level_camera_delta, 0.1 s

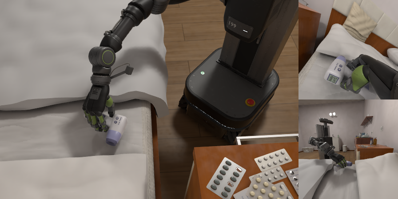R -167 785 456, 19 95 -25, -42 -15 -89, 40, tips 16 22 113, 25 78 114, 6 80 114, -11 74 112, -28 75 99. Camera 1377, -3 82 57, 100 3 0

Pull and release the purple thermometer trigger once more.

R499472500500500500485t500504499i500499500m500497500r500500500l500500500
